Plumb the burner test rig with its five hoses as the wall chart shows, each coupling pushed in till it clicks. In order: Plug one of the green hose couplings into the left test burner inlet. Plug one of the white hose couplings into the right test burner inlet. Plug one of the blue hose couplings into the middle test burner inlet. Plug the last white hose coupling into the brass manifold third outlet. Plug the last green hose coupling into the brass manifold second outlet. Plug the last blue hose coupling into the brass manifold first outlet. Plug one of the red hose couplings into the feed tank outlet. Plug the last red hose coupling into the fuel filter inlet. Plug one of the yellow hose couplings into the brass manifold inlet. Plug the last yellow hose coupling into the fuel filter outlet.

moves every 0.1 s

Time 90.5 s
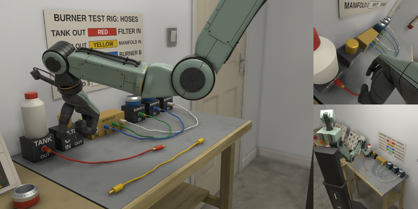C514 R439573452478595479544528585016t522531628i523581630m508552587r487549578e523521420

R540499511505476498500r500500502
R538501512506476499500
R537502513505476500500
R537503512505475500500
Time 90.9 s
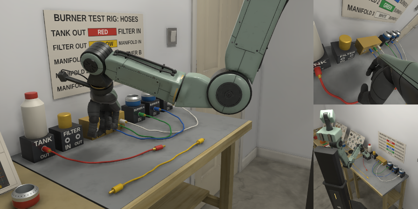C514 R456573457487597480510521597016t522532628i523581630m507552589r487549579e544530418

R537503512506475501500
R537503512505476501500
R537503512505476502500
R537504512505476502500
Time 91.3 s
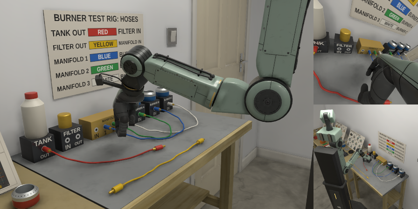C514 R473574462492598484472513595016t522532628i523581630m507552589r487549579e566533414

R537504512505477503500
R534504511504478503500
R532504510503480503500
R529504510503481503500
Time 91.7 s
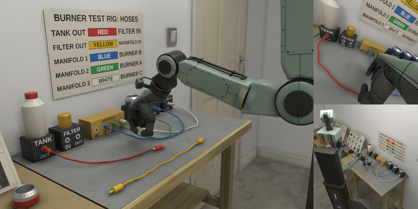C514 R488576467492599486442507581016t522532628i523581630m507552589r487549579e581533405

R527505509503482503500
R526505508503483503500
R525506508502483503500
R525508509502483503500
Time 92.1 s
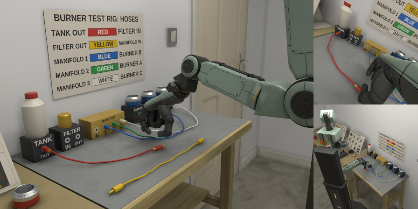C514 R499578471491599487422501563016t522532628i523581630m507552589r487549579e584531396

R520509507502487502500
R513509504501492501500
R506507502501495500500
R502504501
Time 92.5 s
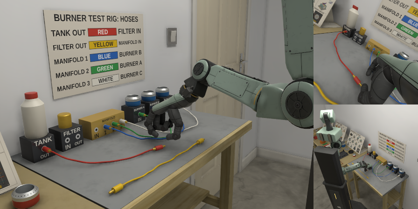C514 R504582473490599488415498553016t522531628i523581630m507552589r487549579e582531394

R500501500500500500500
R500500500
Rt500499500
R498500498i500501500
R495502493
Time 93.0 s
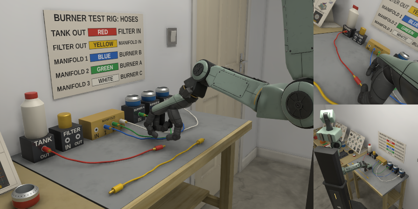C514 R503582472490599488415498553017t522531628i523582630m507552589r487549579e582531394

R494507490
R493513489499500499500
R495515492
R498512497
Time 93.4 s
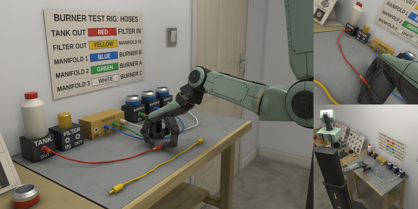C514 R501587468491599487415499553017t522531628i523582630m507552589r487549579e584531394

R500508499
R500505500
hold
R500501500
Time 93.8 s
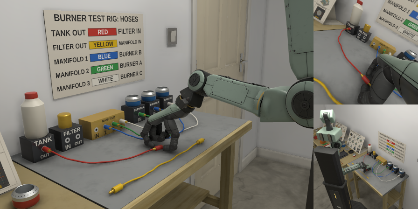C514 R501589468491599487415499553017t522531628i523582630m507552589r487549579e584531394

hold
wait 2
Rt500503500i500496500
Rt500505500i500495500
R500500500500499500500i500495500
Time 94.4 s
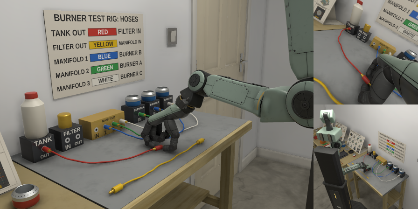C514 R501589468491599487415499553014t522533628i523580631m507552589r487549579e584531393

Ri501495500
Ri501495500
R500500500500499500500t500501500i501495500
Rt500502500i500495500
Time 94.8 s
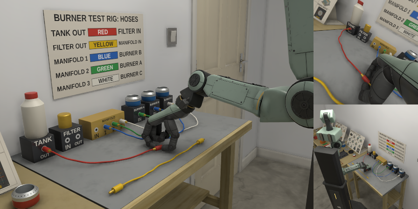C514 R501589468491599487415499552008t522536628i524574631m507552589r487549579e584531394

Rt500503500i500495500
R500500500500499500500t500503500i500495500
Rt501503499i501496498
Rt502513494i503487492m501500497r500500497
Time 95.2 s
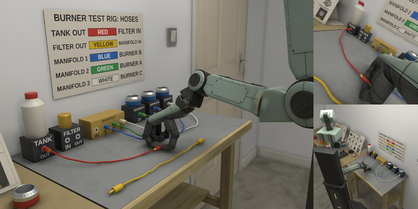C514 R501589468491599487414499551004t522538629i524570631m507552589r487549579e583531394

R500499500t503522488i505480486m501500496
R498491499t503523487i504479486r500500496
R496482498500498500500t503524487i504478487m500500496r500500497
R492475496500492500500m500500496r500500497
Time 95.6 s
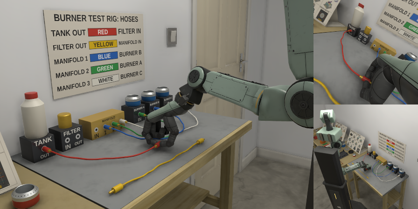C514 R500585468491599487413499550000t521541626i525567629m508552585r487549575e583531394

R489472493500485500500m500500496r500500497
R490479491500479500500t506523488m500500496r500501497
R491489489499474500500
R492496489499472501500t506523487i504478485m500500496r500501497
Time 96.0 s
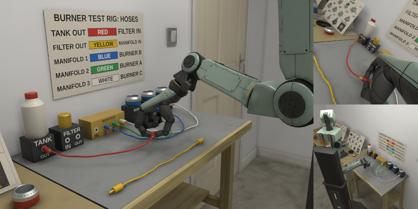C514 R496577464496599485403499522000t520542627i525567630m508552579r487550572e579533401

R493499489499472501500
R493501489499473500500t506523487m500501498r500501497
R493503488499473500500
R493505488499472500500m500502499r500501498
